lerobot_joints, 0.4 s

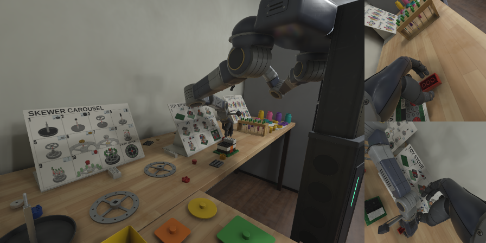R joints 36 74 -49 107 75 -97 11, 456 -96 353, 0 0 -100, 68 74 0, 38, tips 15 20 125, 24 73 126, 6 73 126, -10 40 66, -22 39 59. L joints -4 65 -93 58 71 -38 -3, 488 -175 45, 0 0 -100, -38 93 0, 42, tips 15 -18 125, 24 -75 126, 6 -75 125, -10 -40 66, -21 -39 60. Torso joints 630. Base. Camera -285 678 373, 83 -52 -21, -53 -85 2
{"right_j1.pos": 36.0, "right_j2.pos": 74.2, "right_j3.pos": -49.1, "right_j4.pos": 106.5, "right_j5.pos": 74.6, "right_j6.pos": -96.9, "right_j7.pos": 10.6, "right_grip.pos": 40, "right_thumb_x.pos": 14.7, "right_thumb_y.pos": 20.2, "right_thumb_z.pos": 124.5, "right_index_x.pos": 23.8, "right_index_y.pos": 73.4, "right_index_z.pos": 125.6, "right_middle_x.pos": 6.2, "right_middle_y.pos": 73.0, "right_middle_z.pos": 125.5, "right_ring_x.pos": -10.2, "right_ring_y.pos": 40.0, "right_ring_z.pos": 65.8, "right_little_x.pos": -21.6, "right_little_y.pos": 38.7, "right_little_z.pos": 59.2, "left_j1.pos": -4.0, "left_j2.pos": 64.9, "left_j3.pos": -92.7, "left_j4.pos": 58.5, "left_j5.pos": 71.3, "left_j6.pos": -37.8, "left_j7.pos": -3.4, "left_grip.pos": 44, "left_thumb_x.pos": 14.9, "left_thumb_y.pos": -18.3, "left_thumb_z.pos": 124.5, "left_index_x.pos": 23.8, "left_index_y.pos": -75.1, "left_index_z.pos": 125.6, "left_middle_x.pos": 6.3, "left_middle_y.pos": -75.4, "left_middle_z.pos": 125.4, "left_ring_x.pos": -9.9, "left_ring_y.pos": -39.9, "left_ring_z.pos": 65.7, "left_little_x.pos": -21.2, "left_little_y.pos": -39.0, "left_little_z.pos": 59.7, "t1.pos": 630.1, "forward.pos": 0.0, "left.pos": 0.0, "turn_left.pos": 0.0}

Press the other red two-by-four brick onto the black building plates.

{"right_j1.pos": 36.0, "right_j2.pos": 74.2, "right_j3.pos": -49.1, "right_j4.pos": 106.5, "right_j5.pos": 74.6, "right_j6.pos": -96.9, "right_j7.pos": 10.6, "right_grip.pos": 40, "right_thumb_x.pos": 14.7, "right_thumb_y.pos": 20.3, "right_thumb_z.pos": 124.5, "right_index_x.pos": 23.8, "right_index_y.pos": 73.3, "right_index_z.pos": 125.6, "right_middle_x.pos": 6.1, "right_middle_y.pos": 73.0, "right_middle_z.pos": 125.5, "right_ring_x.pos": -10.3, "right_ring_y.pos": 40.8, "right_ring_z.pos": 64.9, "right_little_x.pos": -20.9, "right_little_y.pos": 38.8, "right_little_z.pos": 58.4, "left_j1.pos": -4.5, "left_j2.pos": 64.3, "left_j3.pos": -92.3, "left_j4.pos": 57.1, "left_j5.pos": 72.5, "left_j6.pos": -37.9, "left_j7.pos": -5.4, "left_grip.pos": 44, "left_thumb_x.pos": 15.1, "left_thumb_y.pos": -18.4, "left_thumb_z.pos": 124.5, "left_index_x.pos": 23.8, "left_index_y.pos": -75.2, "left_index_z.pos": 125.6, "left_middle_x.pos": 6.3, "left_middle_y.pos": -75.4, "left_middle_z.pos": 125.6, "left_ring_x.pos": -9.9, "left_ring_y.pos": -39.9, "left_ring_z.pos": 65.8, "left_little_x.pos": -20.7, "left_little_y.pos": -39.5, "left_little_z.pos": 59.8, "t1.pos": 630.1, "forward.pos": 0.0, "left.pos": 0.0, "turn_left.pos": 0.0}
